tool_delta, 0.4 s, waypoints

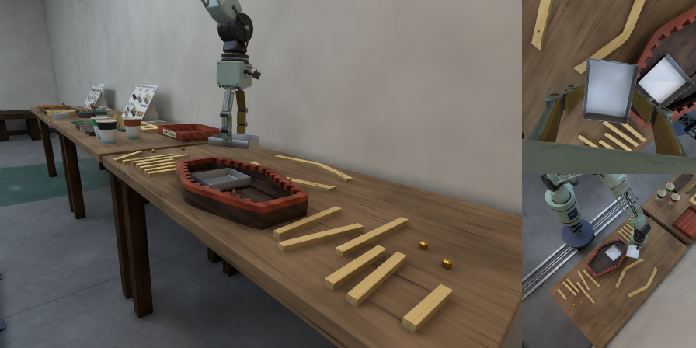R -87 174 1051, 0 100 2, -30 2 -95, 115. Camera 307, 1 29 96, 100 -4 0

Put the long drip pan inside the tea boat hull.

R573626495498500533490
